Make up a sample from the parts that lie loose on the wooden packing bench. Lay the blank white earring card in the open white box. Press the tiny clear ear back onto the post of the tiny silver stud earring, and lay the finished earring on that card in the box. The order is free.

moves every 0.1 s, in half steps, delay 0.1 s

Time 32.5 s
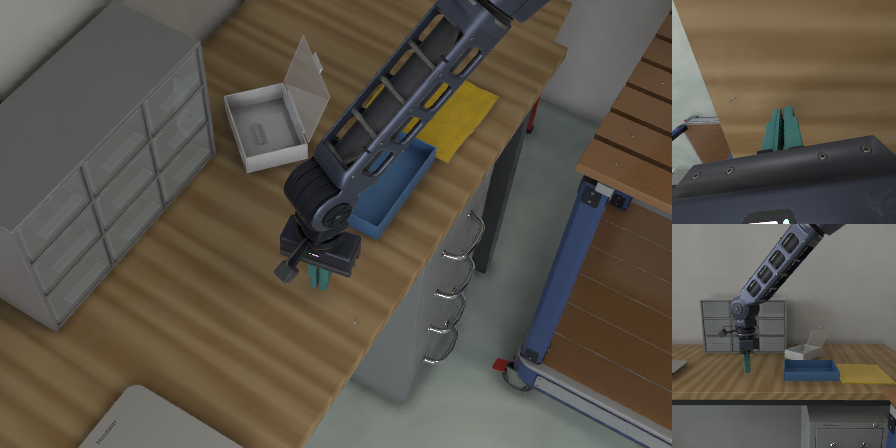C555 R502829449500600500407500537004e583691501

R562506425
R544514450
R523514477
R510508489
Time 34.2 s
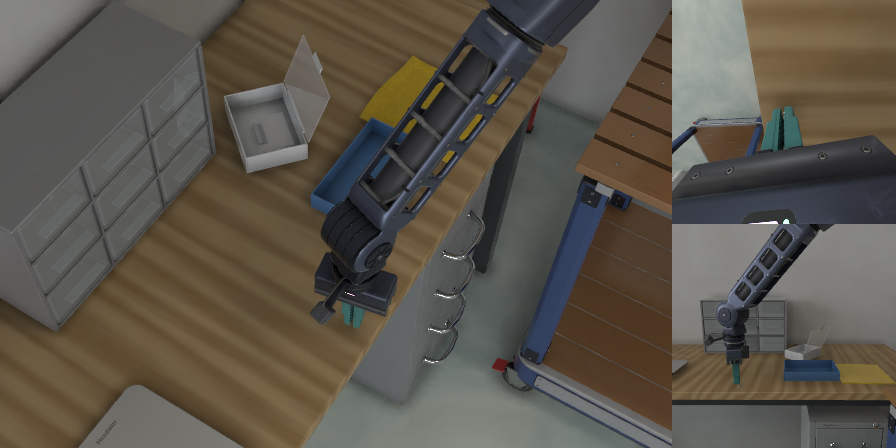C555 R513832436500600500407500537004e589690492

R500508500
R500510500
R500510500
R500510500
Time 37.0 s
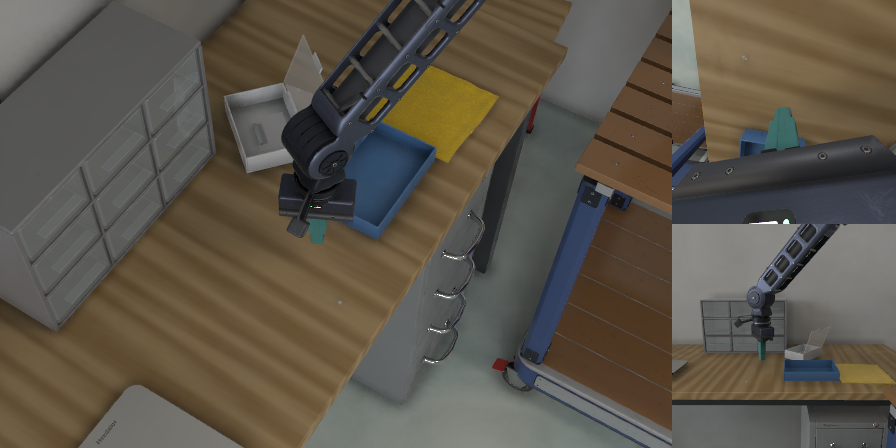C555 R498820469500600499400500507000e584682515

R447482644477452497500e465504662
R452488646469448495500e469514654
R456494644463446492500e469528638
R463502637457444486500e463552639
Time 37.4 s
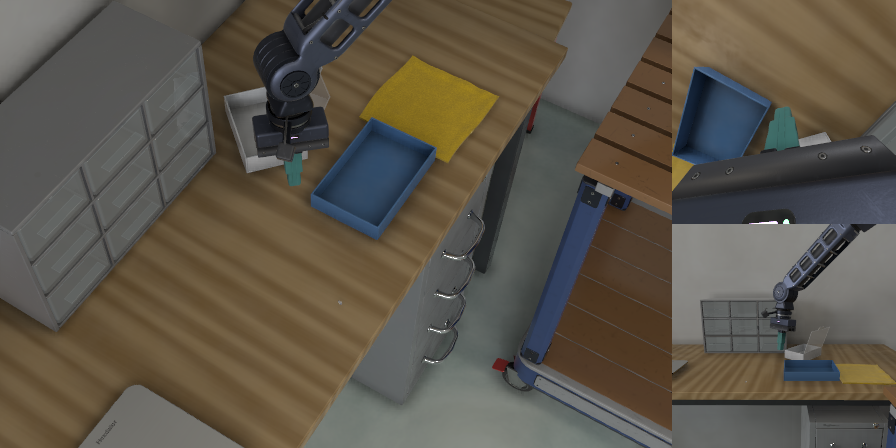C555 R489817495504599484403501477000e577682542

R466508630454442481500
R472512624455444476500
R475514618456444473500
R482512597463454473500
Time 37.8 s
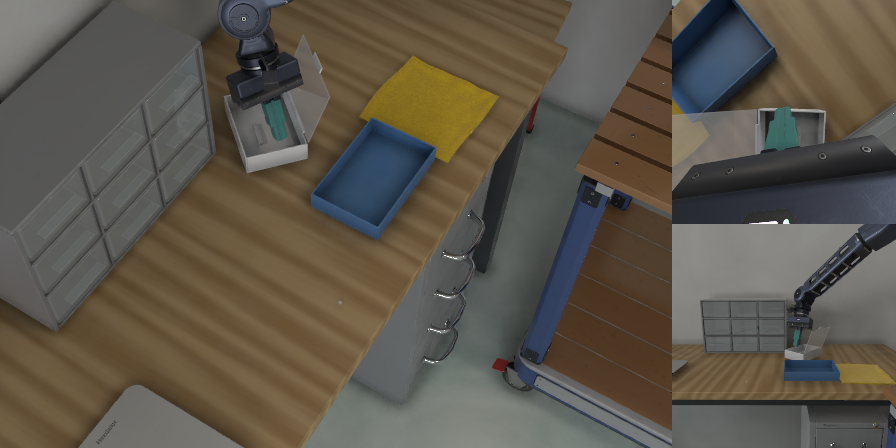C555 R483818518525590463416501445000e570695567

R487512576472464477500
R494506544485478486500
hold
hold
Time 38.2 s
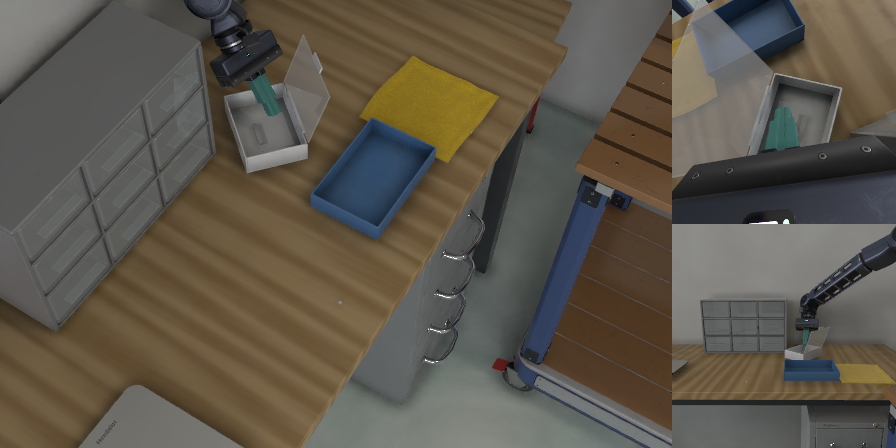C555 R480820531543579457430500429000e563714580

hold
hold
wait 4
R509492476501506502516
R519486446505514504500
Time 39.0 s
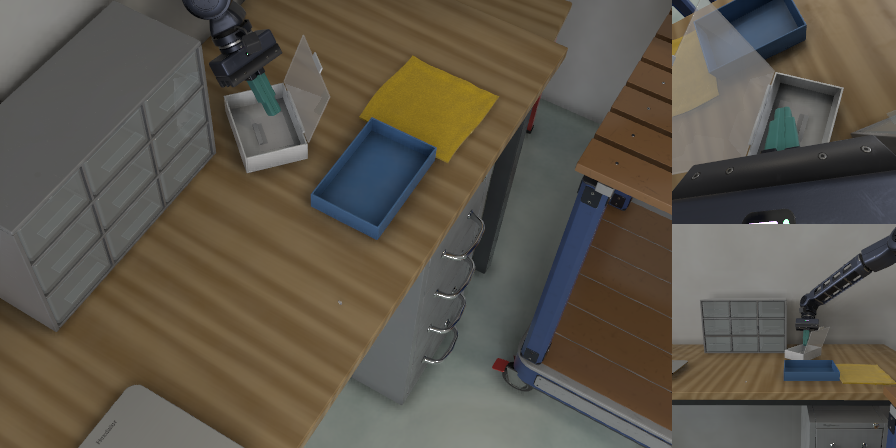C555 R480820531544579457430500429000e563715580

R535476407509524506500
R544474380510530508500e533406454
R552474361509530506500e534408440
R552482354508526505500
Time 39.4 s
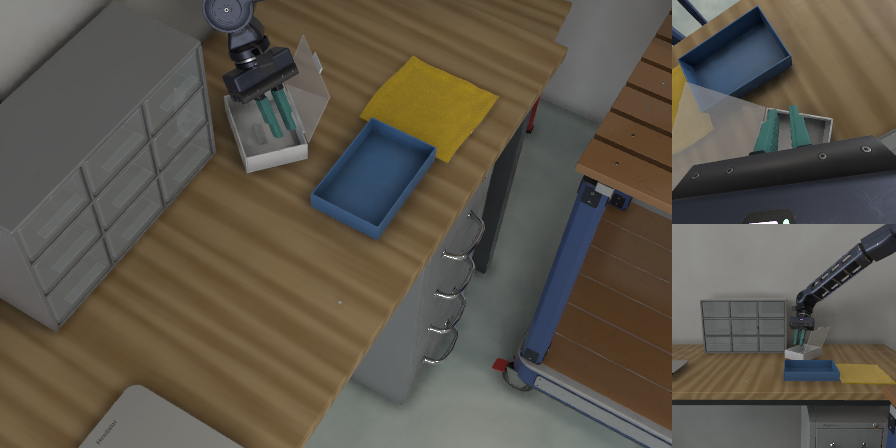C555 R487816514534582455420500439016e567704576

R553494351505518504500
R552502350
R550514351498502501500
R545524351496494498500
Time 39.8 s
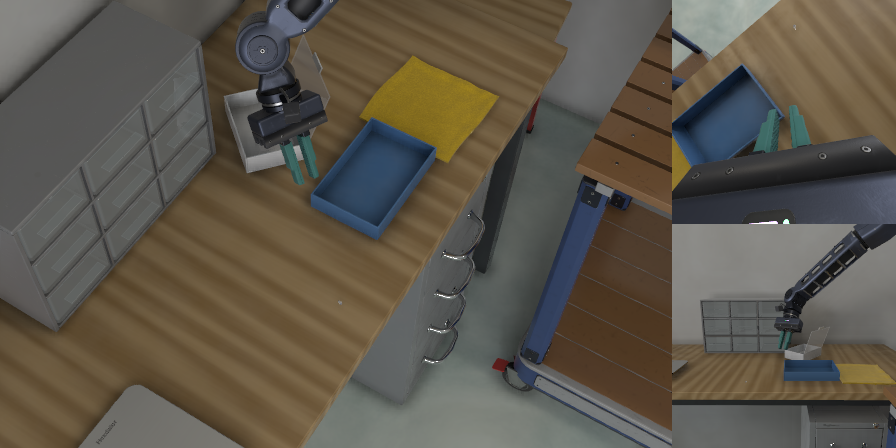C555 R496815488528584454415500448016e570693563

R545536354492488495500
R542540353491482494500
R542544358491480494500e471562422
R539544367491480494500e475564419
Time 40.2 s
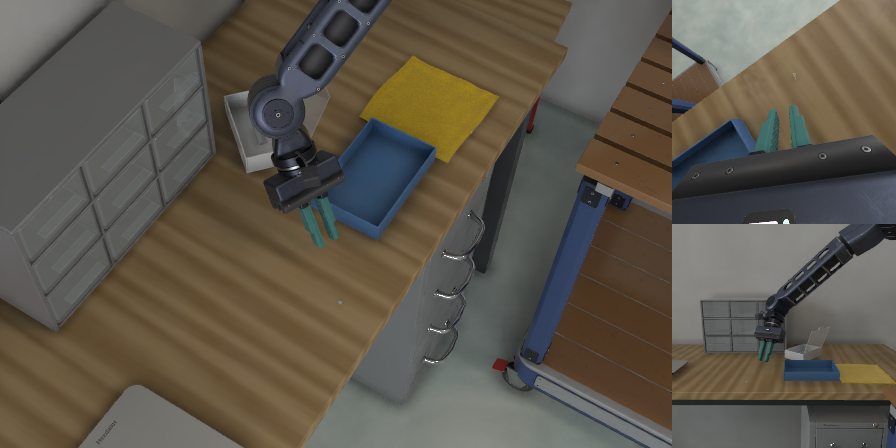C555 R504821462534582453419500441016e567699551

R531546400492484495500
R519544435
R507530470497496499500
hold
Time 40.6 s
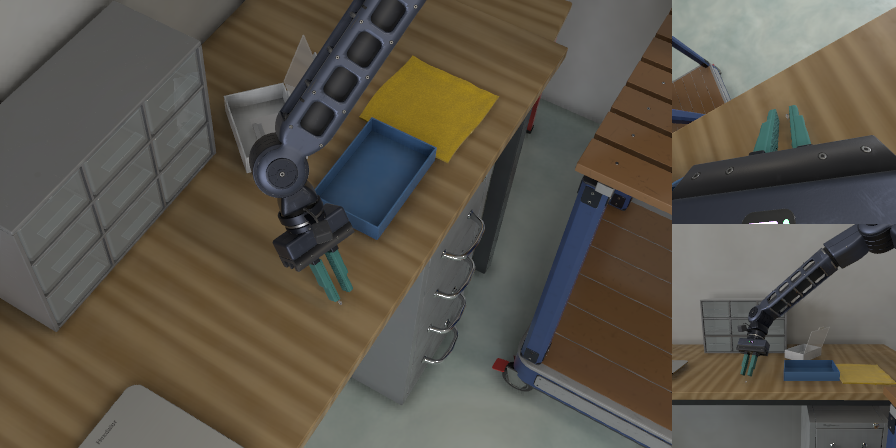C555 R509830445540579454424500435016e563710539

hold
hold
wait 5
R503508501500504500500
R503518501500508500500
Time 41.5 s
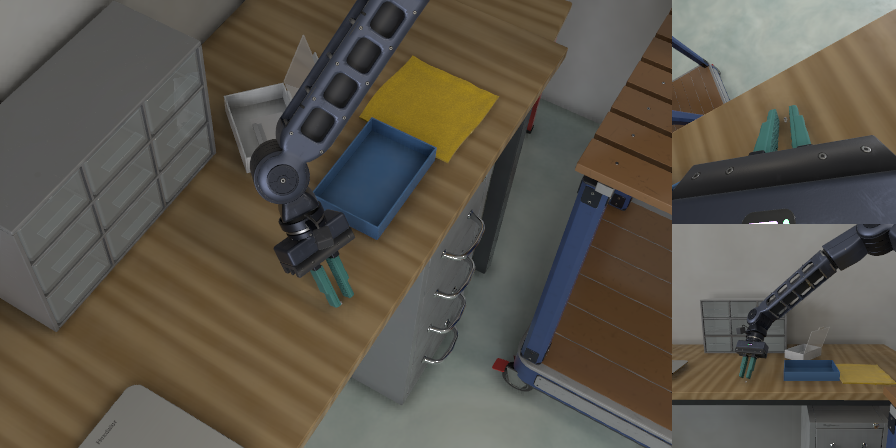C555 R509830444540579454425500434016e562711538

R503522501
R502518499
hold
hold
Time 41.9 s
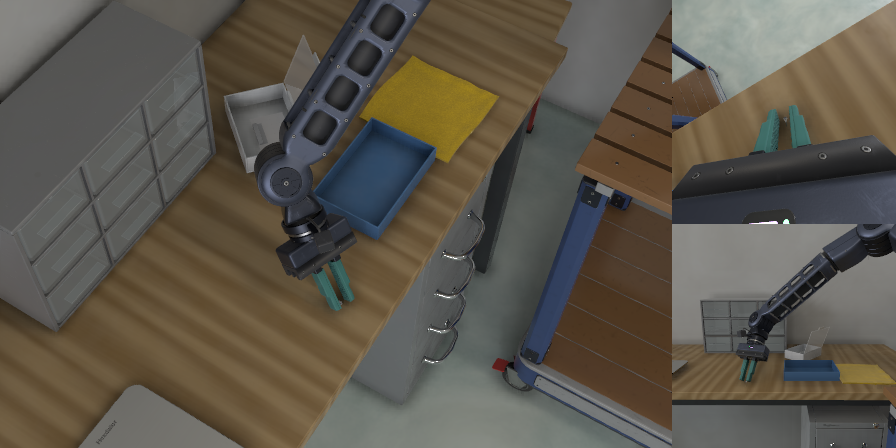C555 R509833444539579452422500437016e562712539

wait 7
R502502499500500500497
hold
hold
hold
R500502500500500500497
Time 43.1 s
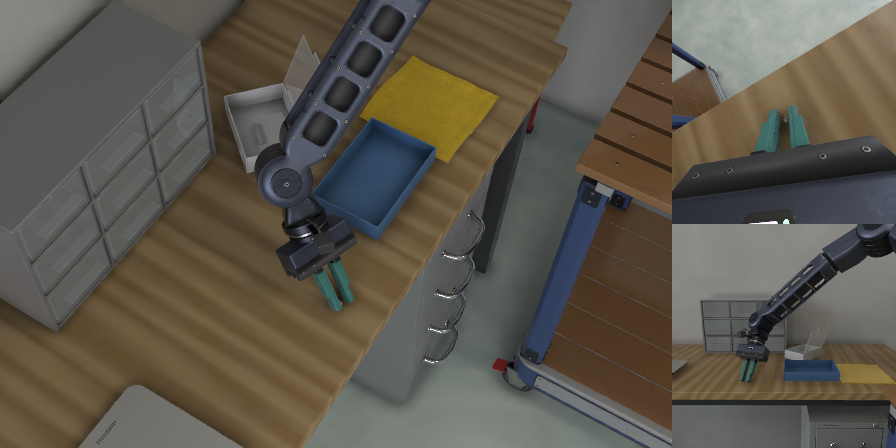C555 R510834444539579452423500437013e562713539

hold
R500502500500500500497
hold
R499502498500500500497
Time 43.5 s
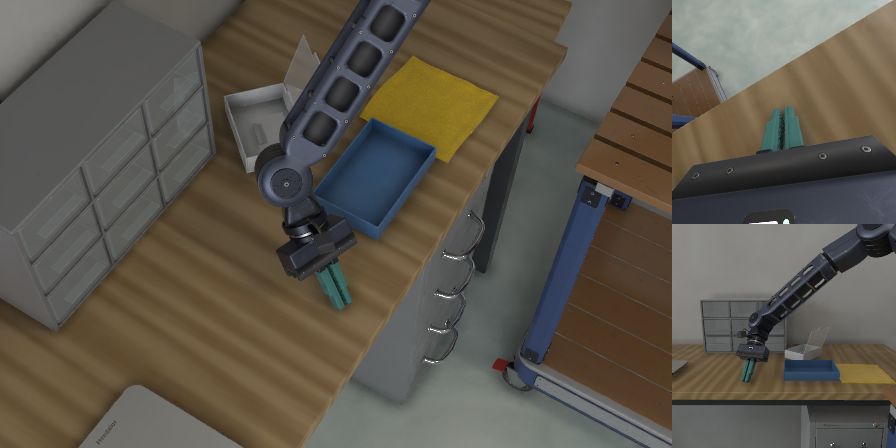C555 R510834444539579452423500437005e562713539

hold
hold
R500502500500500500508
hold
hold
